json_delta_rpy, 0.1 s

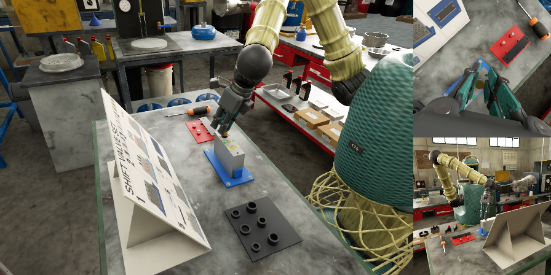R 663 -97 138, 23 -30 -93, -79 -61 0, 19. Camera 876 511 554, -21 -78 -59, -97 26 1

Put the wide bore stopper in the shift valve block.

{"arm": {"position": {"x": 0.0, "y": -0.1, "z": -3.0}, "grip": 0.12}}
